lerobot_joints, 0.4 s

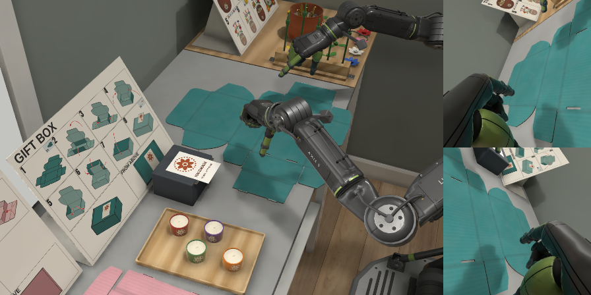R joints 39 38 -36 96 58 -55 -22, 573 -167 108, 30 4 -95, 60 77 22, 71, tips 15 -12 123, 15 104 124, 6 44 75, -10 40 66, -21 39 60. L joints 40 38 -36 96 59 -55 -24, 577 161 118, 32 -6 -95, -59 77 -25, 71, tips 15 12 123, 15 -104 124, 6 -43 75, -10 -40 66, -22 -39 60. Torso joints 456. Base. Camera 254 1139 948, 30 -70 -65, -92 -40 1
{"right_j1.pos": 38.9, "right_j2.pos": 38.5, "right_j3.pos": -36.4, "right_j4.pos": 95.8, "right_j5.pos": 58.5, "right_j6.pos": -55.3, "right_j7.pos": -22.4, "right_grip.pos": 74, "right_thumb_x.pos": 15.2, "right_thumb_y.pos": -12.0, "right_thumb_z.pos": 123.1, "right_index_x.pos": 14.9, "right_index_y.pos": 104.1, "right_index_z.pos": 124.1, "right_middle_x.pos": 6.4, "right_middle_y.pos": 43.5, "right_middle_z.pos": 74.5, "right_ring_x.pos": -9.7, "right_ring_y.pos": 40.1, "right_ring_z.pos": 66.3, "right_little_x.pos": -21.1, "right_little_y.pos": 38.6, "right_little_z.pos": 60.2, "left_j1.pos": 39.5, "left_j2.pos": 37.8, "left_j3.pos": -35.8, "left_j4.pos": 95.6, "left_j5.pos": 59.4, "left_j6.pos": -55.1, "left_j7.pos": -23.7, "left_grip.pos": 74, "left_thumb_x.pos": 15.2, "left_thumb_y.pos": 12.0, "left_thumb_z.pos": 123.1, "left_index_x.pos": 15.4, "left_index_y.pos": -104.4, "left_index_z.pos": 124.2, "left_middle_x.pos": 6.4, "left_middle_y.pos": -43.4, "left_middle_z.pos": 74.5, "left_ring_x.pos": -9.7, "left_ring_y.pos": -40.2, "left_ring_z.pos": 66.3, "left_little_x.pos": -21.5, "left_little_y.pos": -39.2, "left_little_z.pos": 60.0, "t1.pos": 456.4, "forward.pos": 0.0, "left.pos": 0.0, "turn_left.pos": 0.0}

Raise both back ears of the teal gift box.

{"right_j1.pos": 41.1, "right_j2.pos": 36.1, "right_j3.pos": -37.5, "right_j4.pos": 88.1, "right_j5.pos": 61.6, "right_j6.pos": -54.2, "right_j7.pos": -28.6, "right_grip.pos": 60, "right_thumb_x.pos": 15.2, "right_thumb_y.pos": -3.6, "right_thumb_z.pos": 124.5, "right_index_x.pos": 15.0, "right_index_y.pos": 94.7, "right_index_z.pos": 125.7, "right_middle_x.pos": 6.5, "right_middle_y.pos": 43.5, "right_middle_z.pos": 74.4, "right_ring_x.pos": -9.7, "right_ring_y.pos": 40.1, "right_ring_z.pos": 66.2, "right_little_x.pos": -20.6, "right_little_y.pos": 38.6, "right_little_z.pos": 60.7, "left_j1.pos": 41.4, "left_j2.pos": 35.2, "left_j3.pos": -37.1, "left_j4.pos": 88.2, "left_j5.pos": 61.8, "left_j6.pos": -53.9, "left_j7.pos": -29.5, "left_grip.pos": 60, "left_thumb_x.pos": 15.2, "left_thumb_y.pos": 3.6, "left_thumb_z.pos": 124.5, "left_index_x.pos": 15.0, "left_index_y.pos": -97.6, "left_index_z.pos": 125.3, "left_middle_x.pos": 6.5, "left_middle_y.pos": -43.4, "left_middle_z.pos": 74.4, "left_ring_x.pos": -9.8, "left_ring_y.pos": -40.4, "left_ring_z.pos": 66.7, "left_little_x.pos": -21.5, "left_little_y.pos": -39.6, "left_little_z.pos": 59.7, "t1.pos": 456.4, "forward.pos": 0.0, "left.pos": 0.0, "turn_left.pos": 0.0}
